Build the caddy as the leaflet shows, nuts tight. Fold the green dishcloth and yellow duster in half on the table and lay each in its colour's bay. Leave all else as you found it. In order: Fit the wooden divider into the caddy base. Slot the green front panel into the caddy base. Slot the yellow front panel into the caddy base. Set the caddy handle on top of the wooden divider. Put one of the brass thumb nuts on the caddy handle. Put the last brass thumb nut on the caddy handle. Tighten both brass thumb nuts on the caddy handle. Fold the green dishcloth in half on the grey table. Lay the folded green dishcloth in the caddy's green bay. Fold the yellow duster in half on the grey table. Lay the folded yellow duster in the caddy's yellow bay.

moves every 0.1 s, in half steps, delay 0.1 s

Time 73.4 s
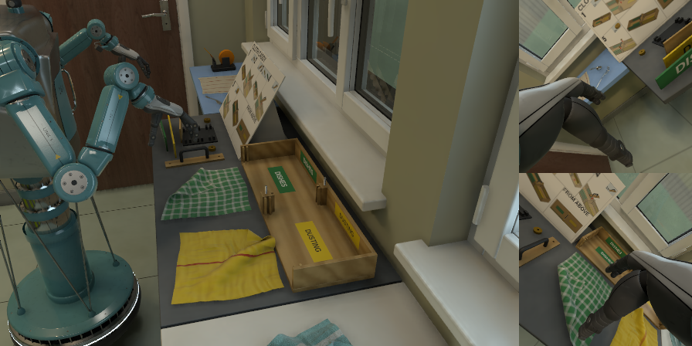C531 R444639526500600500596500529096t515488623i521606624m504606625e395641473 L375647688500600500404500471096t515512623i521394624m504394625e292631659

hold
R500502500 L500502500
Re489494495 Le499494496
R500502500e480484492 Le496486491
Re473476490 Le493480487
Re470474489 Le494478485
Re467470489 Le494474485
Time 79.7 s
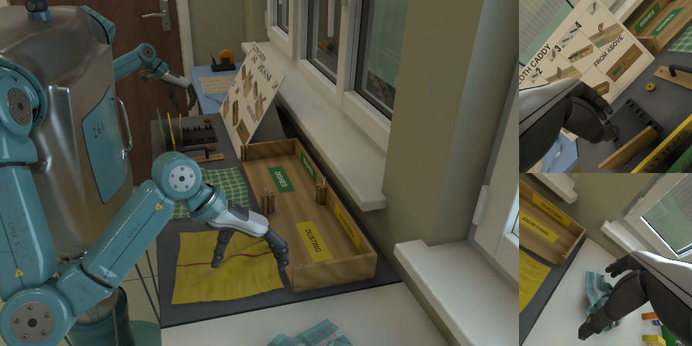C531 R499639401500600500600500502096t515488623i521606624m504606625e425628363 L435656623507600500401507488019t515471625i521436626m504437625e370614563

L481540521t500497499i500503499m500502499
L493524507t500499500i500501500m500501500
Lt500499500
Li500499500
L500500500500498500500
hold
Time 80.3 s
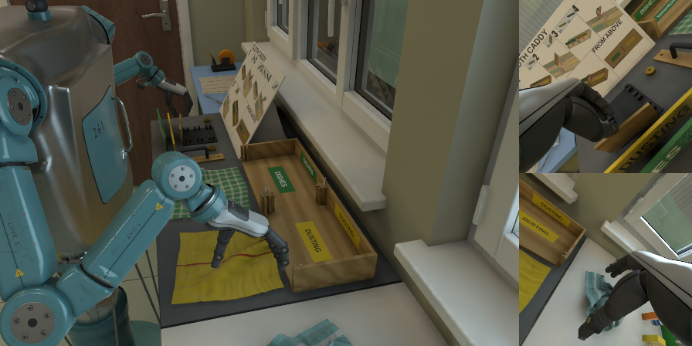C531 R499639401500600500600500502096t515488623i521606624m504606625e425628363 L431663627507600501401507487015t515468624i521438626m504438625e372615564

hold
L496510498
L493522497
L496530498
L499530498
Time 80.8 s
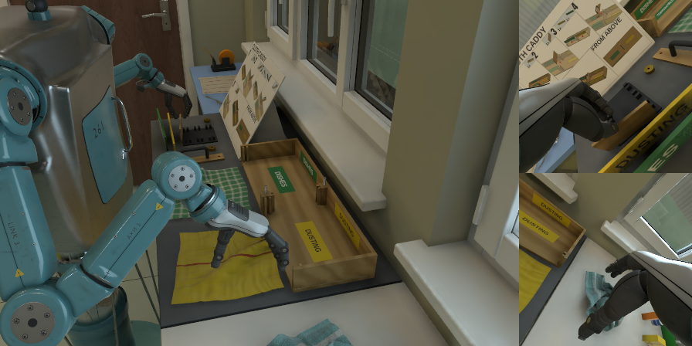C531 R499639401500600500600500502096t515488623i521606624m504606625e425628363 L430665627507600501401507486015t515468624i521438625m504438626e372616563

L500526500
L500522500
L500516500
L499514498
L500508500
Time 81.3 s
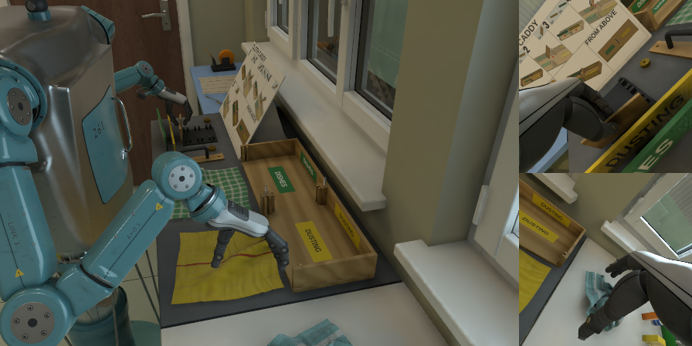C531 R499639401500600500600500502096t515488623i521606624m504606625e425628363 L430671627507600501401507486015t515468624i521438625m504438626e374617562

hold
hold
Lt500497500i500502500m500503500
Lt500495500i500504500m500505500
Li500504500m500506500
Lt500495500i500505500m500506500
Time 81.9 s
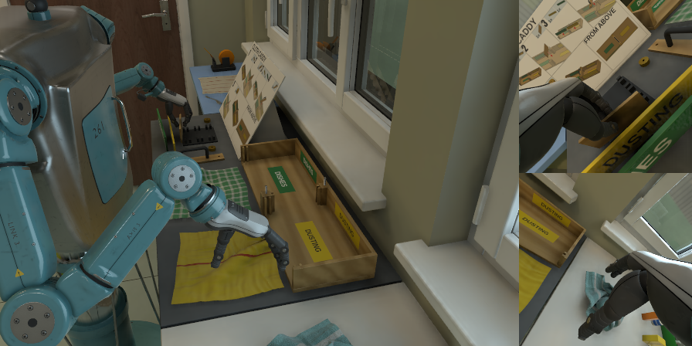C531 R499639401500600500600500502096t515488623i521606624m504606625e425628363 L430672627507600501401507486011t516466624i521440625m504441626e374618562

Lt500496500i500505500m500506500
Lt499499500i500505500m500501499
Lt499501500i500505500m500500499
Lt500495498i500502499m500503498
Lt501490497i500503498m500505499
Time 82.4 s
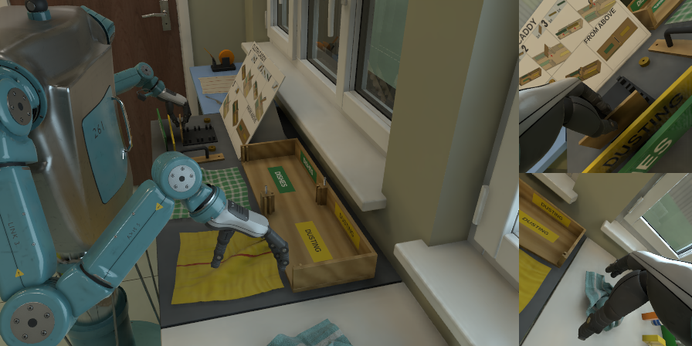C531 R499639401500600500600500502096t515488623i521606624m504606625e425628363 L430672627507600501401507486004t515464625i521445626m504445625e374618562

Lt501486495i499505497
Lt501487496
Lm500505498
Lt501489497i500507498
hold
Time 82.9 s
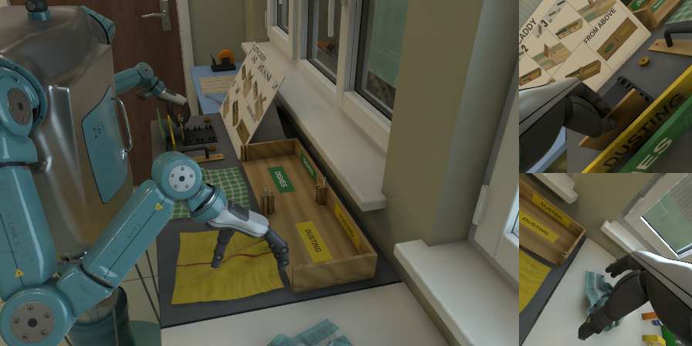C531 R499639401500600500600500502096t515488623i521606624m504606625e425628363 L430672627507600501401507486001t516462624i521445625m504446626e374618562

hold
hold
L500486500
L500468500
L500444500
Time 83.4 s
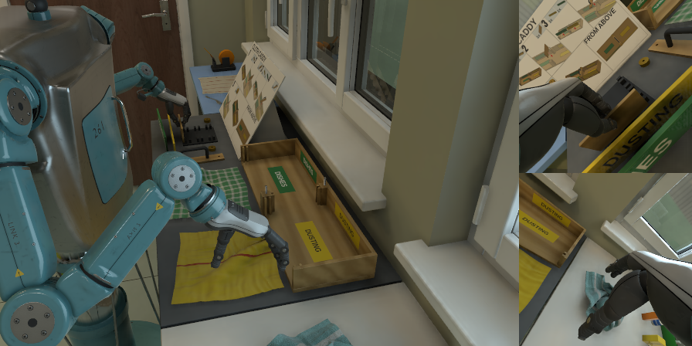C531 R499639401500600500600500502096t515488623i521606624m504606625e425628363 L430672627507600501401507486001t516462625i521445626m503447626e374617562

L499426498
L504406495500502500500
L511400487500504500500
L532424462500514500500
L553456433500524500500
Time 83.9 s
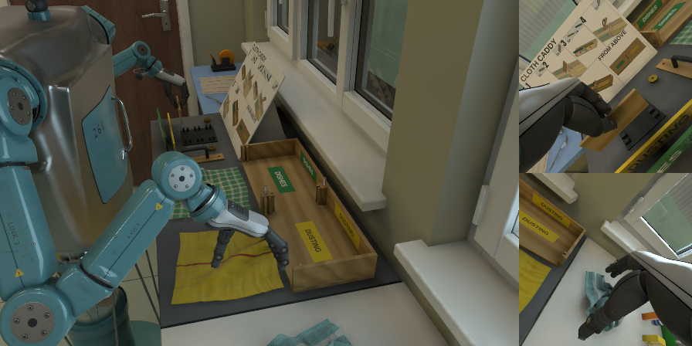C531 R499639401500600500600500502096t515488623i521606624m504606625e425628363 L431651626507600501401507487001t516462625i521445626m503447626e368612564

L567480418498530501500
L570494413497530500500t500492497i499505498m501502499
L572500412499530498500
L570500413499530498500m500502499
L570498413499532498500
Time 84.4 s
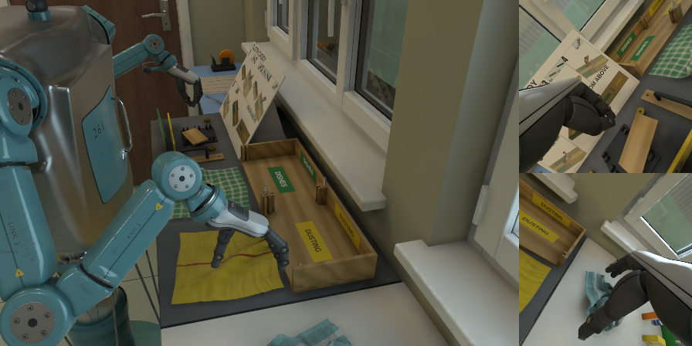C531 R499639401500600500600500502096t515488623i521606624m504606625e425628363 L448645605507600500401507512000t515457623i521447625m504450624e370613565

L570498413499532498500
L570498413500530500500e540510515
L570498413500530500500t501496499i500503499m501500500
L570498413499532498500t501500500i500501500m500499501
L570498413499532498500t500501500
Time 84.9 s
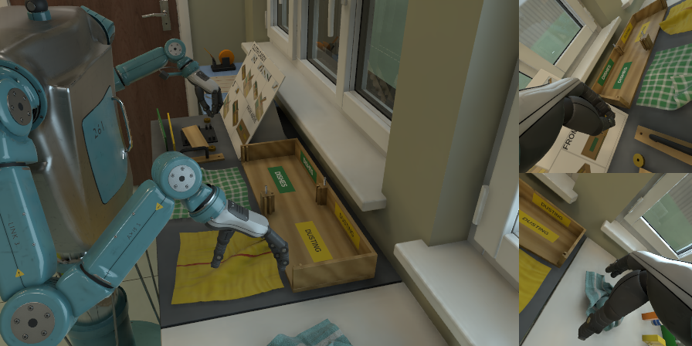C531 R499639401500600500600500502096t515488623i521606624m504606625e425628363 L466645582506600498408506539000t515457623i521447625m504451624e379615569

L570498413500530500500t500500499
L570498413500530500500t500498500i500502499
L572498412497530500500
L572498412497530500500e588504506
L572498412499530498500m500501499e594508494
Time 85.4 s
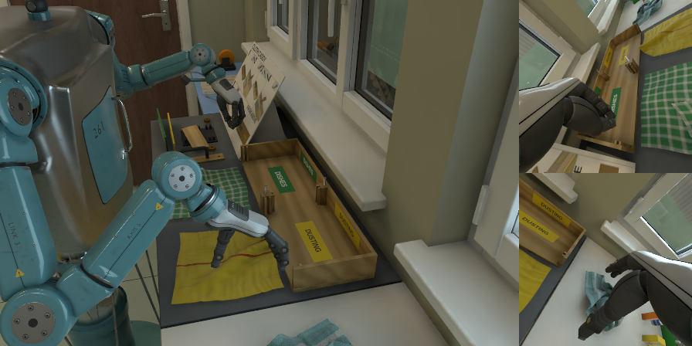C531 R499639401500600500600500502096t515488623i521606624m504606625e425628363 L485644559505600496423506563000t515458624i521447625m504450625e397614575

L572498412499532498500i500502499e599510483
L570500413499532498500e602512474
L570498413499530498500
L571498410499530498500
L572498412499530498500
